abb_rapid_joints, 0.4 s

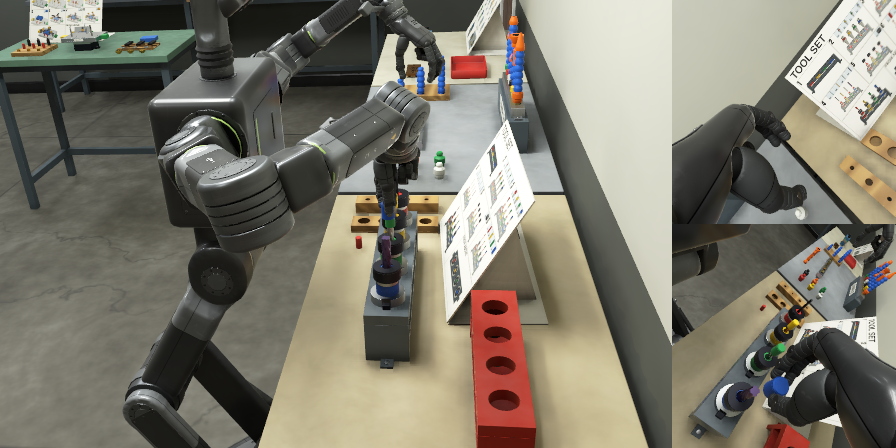R joints 113 61 -99 122 129 -65 -42, 307 -148 294, 0 -1 -100, -15 99 -1, 14, tips 15 29 125, 25 59 126, 6 59 125, -10 42 56, -22 42 51. L joints 143 100 -109 113 98 -87 -3, 332 450 342, 0 0 -100, -94 34 0, 57, tips 15 -11 124, 24 -83 126, 6 -83 125, -10 -40 66, -22 -40 59. Torso joints 379. Base. Camera 410 -1243 832, -16 87 -46, 99 14 -7
T_ROB_R: MoveAbsJ [113.2,61.4,-99.2,122.3,128.8,-65.3,-42.4], vmax, fine, tool0;
T_ROB_R: g_MoveTo 14.5;
T_ROB_R: Set_thumb [14.7,29.4,124.7];
T_ROB_R: Set_index [24.5,58.9,126.2];
T_ROB_R: Set_middle [6.0,58.8,124.9];
T_ROB_R: Set_ring [-9.7,42.0,56.2];
T_ROB_R: Set_little [-21.9,41.8,50.7];
T_ROB_L: MoveAbsJ [142.6,99.7,-108.6,112.8,98.2,-86.9,-2.9], vmax, fine, tool0;
T_ROB_L: g_MoveTo 56.8;
T_ROB_L: Set_thumb [15.3,-11.1,124.5];
T_ROB_L: Set_index [23.5,-82.9,126.0];
T_ROB_L: Set_middle [6.2,-82.8,125.0];
T_ROB_L: Set_ring [-9.7,-39.9,65.9];
T_ROB_L: Set_little [-21.8,-39.6,59.1];
Set_torso [378.9];
Set_base [0.0,0.0,0.0];

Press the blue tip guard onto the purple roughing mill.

T_ROB_R: MoveAbsJ [112.2,61.4,-99.1,122.8,129.0,-64.8,-43.3], vmax, fine, tool0;
T_ROB_R: g_MoveTo 0.2;
T_ROB_R: Set_thumb [17.3,45.2,120.5];
T_ROB_R: Set_index [22.3,49.8,122.9];
T_ROB_R: Set_middle [5.8,53.1,122.3];
T_ROB_R: Set_ring [-10.6,41.7,56.6];
T_ROB_R: Set_little [-21.7,41.8,50.6];
T_ROB_L: g_MoveTo 56.9;
T_ROB_L: Set_thumb [15.3,-10.5,124.1];
T_ROB_L: Set_index [23.5,-83.4,125.9];
T_ROB_L: Set_ring [-9.7,-39.8,65.9];
T_ROB_L: Set_little [-21.7,-39.6,59.1];
Set_base [0.1,-0.2,0.0];
